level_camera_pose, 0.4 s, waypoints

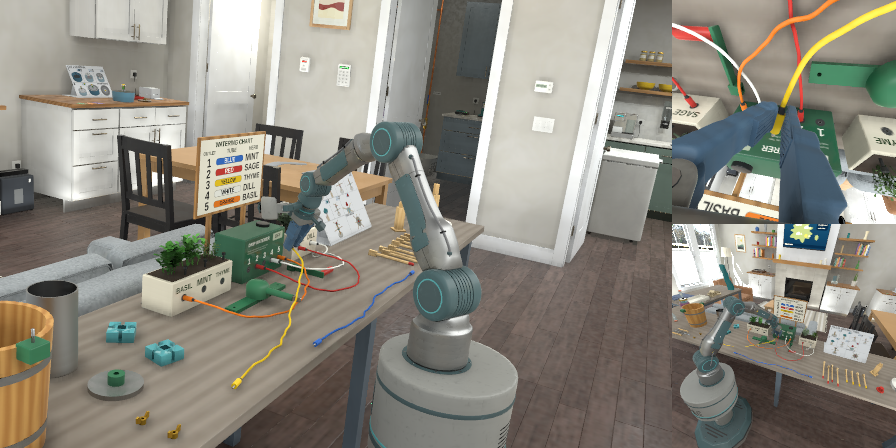R -88 606 1982, -27 91 31, -67 6 -74, 10. Base. Camera 743, 3 25 97, 99 -11 0
R478652745473591531433506426010 B500500500

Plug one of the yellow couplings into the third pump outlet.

R470671754488599502455497411000 B500501500
